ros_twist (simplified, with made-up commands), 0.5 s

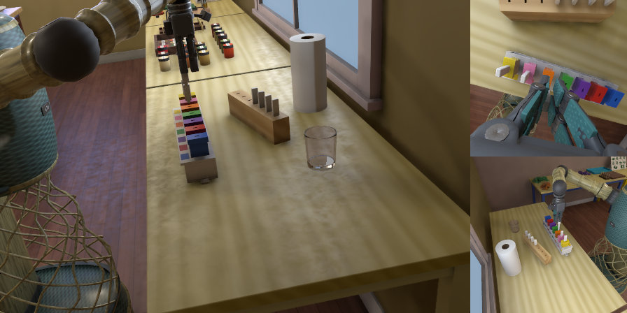R 652 -45 232, 0 0 -100, 16 -99 0, 10. Camera 802 -1383 604, -3 89 -45, 99 -2 -11

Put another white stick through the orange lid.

twist: {linear: {x: -0.001, y: 0.001, z: -0.029}, angular: {x: 0.00, y: 0.00, z: 0.00}}
gripper: {position: 0.007}
